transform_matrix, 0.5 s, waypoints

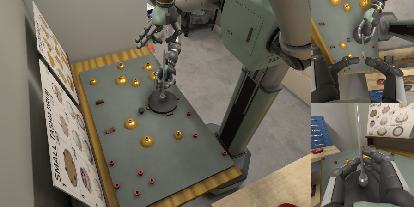R 448 -41 1007, 53 85 3, 85 -53 1, 4, tips 0 -13 145, 23 10 146, 0 9 146, -23 9 146. L 454 -37 1237, 0 0 -100, -99 17 0, 11, tips 0 16 129, 23 -100 131, 0 -13 131, -23 -100 131. Base. Camera 731 629 1680, -23 -63 -74, -94 34 0
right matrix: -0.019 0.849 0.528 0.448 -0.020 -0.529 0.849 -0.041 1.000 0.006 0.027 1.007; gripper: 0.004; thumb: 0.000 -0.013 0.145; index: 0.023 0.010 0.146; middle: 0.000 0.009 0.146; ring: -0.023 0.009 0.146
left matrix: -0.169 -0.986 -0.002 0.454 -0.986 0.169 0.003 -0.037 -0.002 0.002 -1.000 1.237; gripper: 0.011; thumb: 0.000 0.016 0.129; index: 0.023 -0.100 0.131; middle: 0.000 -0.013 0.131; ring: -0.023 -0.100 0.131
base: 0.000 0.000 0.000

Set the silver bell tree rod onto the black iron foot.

right matrix: -0.021 0.850 0.526 0.450 -0.020 -0.527 0.850 -0.041 1.000 0.008 0.028 1.007; gripper: 0.000; thumb: 0.000 -0.006 0.142; index: 0.023 0.007 0.145; middle: 0.000 0.007 0.145; ring: -0.023 0.007 0.145
left matrix: -0.173 -0.985 -0.002 0.455 -0.985 0.173 0.003 -0.035 -0.003 0.002 -1.000 1.236; index: 0.023 -0.104 0.128; middle: 0.000 -0.014 0.131; ring: -0.023 -0.104 0.128
